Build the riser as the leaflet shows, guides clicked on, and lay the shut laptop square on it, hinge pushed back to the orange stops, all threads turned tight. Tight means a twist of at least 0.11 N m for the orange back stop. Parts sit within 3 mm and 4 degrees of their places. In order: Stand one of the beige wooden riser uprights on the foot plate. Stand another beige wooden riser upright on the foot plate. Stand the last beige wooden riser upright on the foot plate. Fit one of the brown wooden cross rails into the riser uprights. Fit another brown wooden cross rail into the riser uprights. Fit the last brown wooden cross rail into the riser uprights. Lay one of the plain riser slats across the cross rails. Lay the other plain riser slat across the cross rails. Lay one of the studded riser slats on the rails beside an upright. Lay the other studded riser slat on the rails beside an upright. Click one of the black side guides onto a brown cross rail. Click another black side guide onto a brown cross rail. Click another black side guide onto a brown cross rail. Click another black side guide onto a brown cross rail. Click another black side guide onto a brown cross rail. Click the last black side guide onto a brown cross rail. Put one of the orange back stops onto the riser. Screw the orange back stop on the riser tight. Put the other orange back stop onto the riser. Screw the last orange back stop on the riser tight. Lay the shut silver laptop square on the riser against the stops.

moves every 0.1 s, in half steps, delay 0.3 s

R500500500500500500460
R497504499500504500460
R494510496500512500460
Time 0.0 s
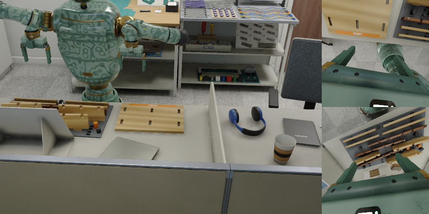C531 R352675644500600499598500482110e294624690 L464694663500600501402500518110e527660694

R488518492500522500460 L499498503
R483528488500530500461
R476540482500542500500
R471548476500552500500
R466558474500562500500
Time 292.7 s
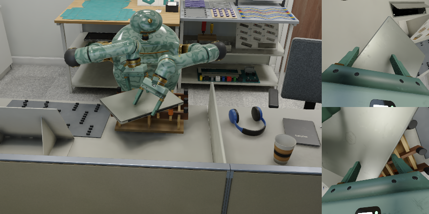C531 R476700616516597482410522538089e398665639 L482700575454582465418477553089e566655637

R492488458 L465492496 B486506501
R495488460 L467492500 B488506501
R496488462 L467492500 B489505501
R496488462 L470492501 B489505501
R498488466 L469492505 B491504501
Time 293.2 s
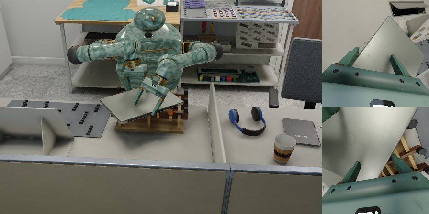C531 R477700616516597482410522538089e400665646 L483700575454582465418476553089e563657641

R500486471 L474490510 B493503500
R501488473 L472492511 B494503500
R502488475 L474492514 B495502500
L478490519
R508488483 L479492521
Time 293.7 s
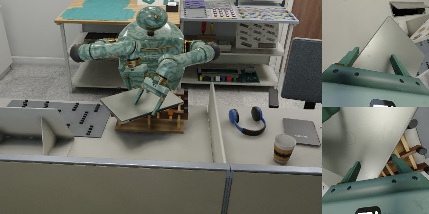C531 R476700616516597482410522538089e401665651 L482700575454582465418476553089e561659644

L479494521506500504500
hold
hold
R512486492488496497500 L477490531504504505500
R516486501486500498500 L472492539504508505500
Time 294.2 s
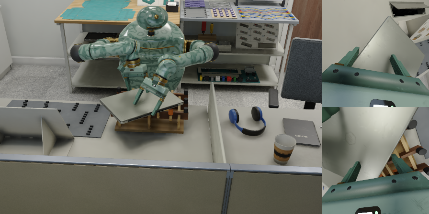C531 R476700616517597482410522538089e402665652 L482700575454582465418476553089e560660644

R522486510486504498500 L476492548504510505500
R527486516488506497500 L479492554506512504500
R531488519488508497500 L481492559506516504500
R534488522488510497500 L481492564506518504500
R535488524488512497500 L482492566506520504500
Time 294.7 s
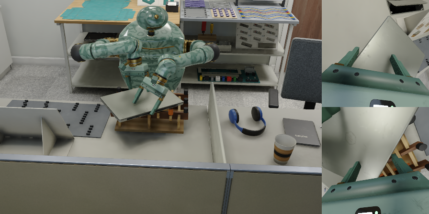C531 R478700620514597481413522544089e403665651 L481700578451581468422477558089e563660645

R536488525488512497500 L481492568506520504500
R535488524488514497500 L483494569505520502500
R534488522488512497500 L485492568505518502500
R528488513488508497500 L487492559507514501500
R520490504488504497500 L487494548507510501500
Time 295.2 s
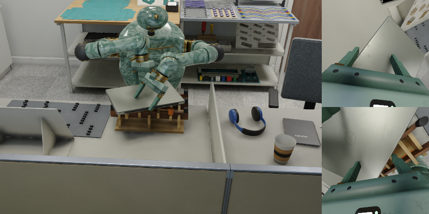C531 R485700631511597479422521558089e410663650 L481700589446581477434476571089e569661646

R512490492 L486494537
hold
hold
hold
R510488489488498497500 L489494534505504502500
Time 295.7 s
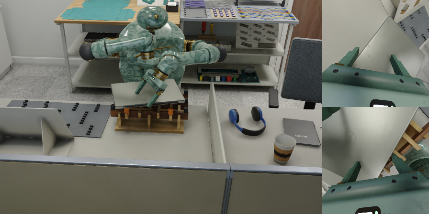C531 R489700637509597478428522566089e413662649 L480700596445582483441477578089e570662646

R514488498488502497500 L489494543505508502500
R522488510488506499500 L490494555505512502500e511494506
R527490516488512499500 L492492563507516501500e512490508
R532490521488514499500 L492492570507518501500
R530490522489514501500 L492494570505518502500
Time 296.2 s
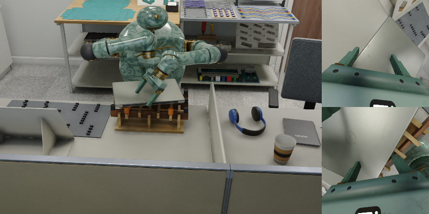C531 R491700640508597477432522570089e416662649 L480700600444581486446477581089e572662646

R529492520489514501500 L494496569504518500500
R525496515491512500500 L494500564506516499500
R519506509491508500500 L495510555506514499500
R513516500491504500500 L496520544506510499500
R508520494 L498522534
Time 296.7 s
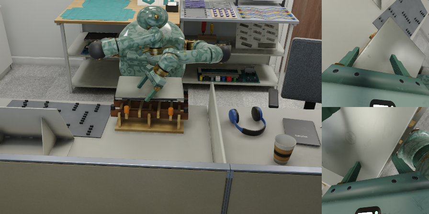C531 R498700650503597476446522581089e426660648 L480700612442581496461477589089e575663647

R503516488 L497518528
R500506487 L497508523
hold
hold
hold
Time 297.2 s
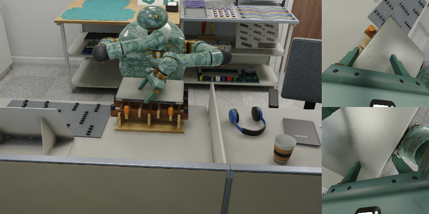C531 R500706653503597476450522584088e429664647 L479706615442581499466476591089e577667647

R496498486489492501500 L497496521504496500500
R493504490489490501500 L497500521504494500500
R495512489 L497512521
R498518486 L498520521
R500520485 L498524519
R500516487 L498520519
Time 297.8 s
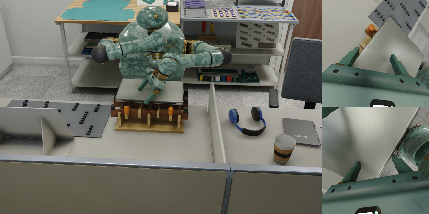C531 R499708653504597475448523582088e428666647 L479708615442581498464476590089e577667647

R500510487 L498514519
R500504487 L498508519
L498502519
hold
hold
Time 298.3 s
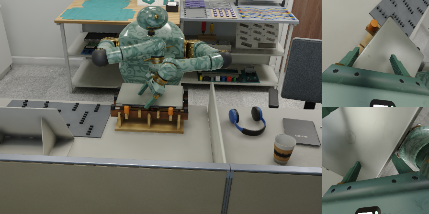C531 R499714653504597475448523582088e428669646 L479713615442581498464476590088e578670646

R502492479 L500496513
R501494473 L499498507504496500500
R498496472 L497500503
R499498474492494502500 L496502506
R500504480 L498506510504498498500e498494501
R501506484 L498510514
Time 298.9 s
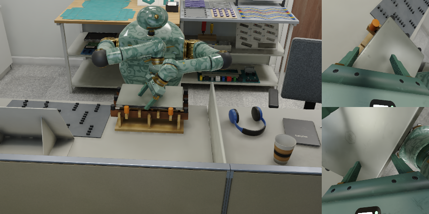C531 R499715652503597475448523582088e428670646 L479714614442581498463476590089e577671646

R500502485
hold
hold
R501494482 L500496513
R500492480 L499494512
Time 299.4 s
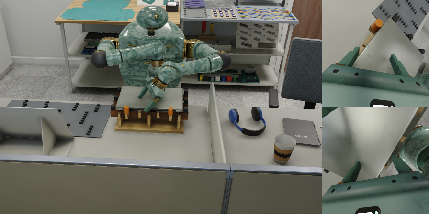C531 R499717651503597476448522582088e427671646 L479716613442581498463476590088e577671645

R500492480
R500492480 L499496512
R500494480 L499498512
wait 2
R499496487492496502500 L500498504502498499500
R498496496494498501500 L502494495500500500500
R497494503 L504490489497500499500
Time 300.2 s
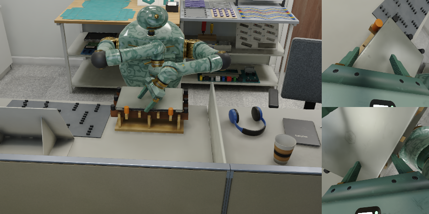C531 R499717651503597476448522582088e427671645 L479716613442581498463476590088e576672645

R498490510498498501500 L504484485
R500472513501500502500 L502468486
R500452513 L500450491498500501500
R500438513 L500438491
R500432513 L499432489
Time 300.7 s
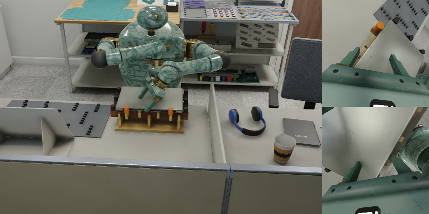C531 R499716652503597475448523582085e428669646 L480714610443582497463477590086e576670645

R501424517 L499424483
R501422522 L499422483e478460506
R500432520 L500434487
R500452513 L500454491
R501474506 L499476494
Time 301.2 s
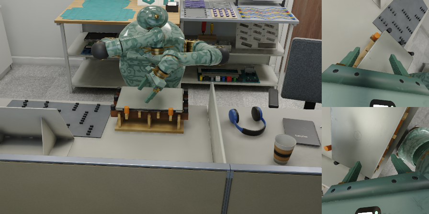C531 R499698656503597475447523582085e429656650 L480697606442582496463478590086e572662646

hold
hold
hold
hold
hold
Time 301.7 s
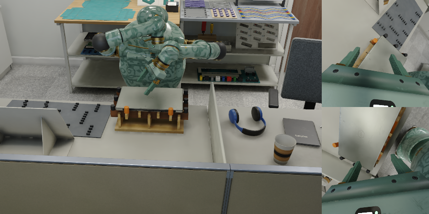C531 R499689658502597475447523582085e429652652 L480688604442582496463478590086e570659647

L501498502
hold
hold
hold
hold
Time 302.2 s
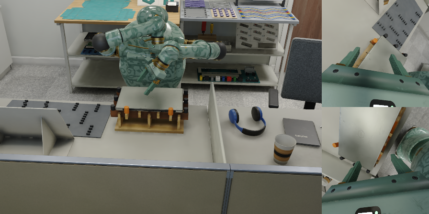C531 R499689658502597475447523582085e429652652 L480688604442582496463478590086e570659647

hold
hold
hold
hold
hold
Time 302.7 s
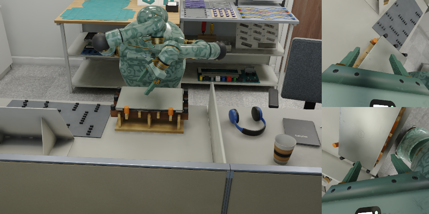C531 R499689658502597475447523582085e429652652 L480688604442582496463478590086e570659647

done
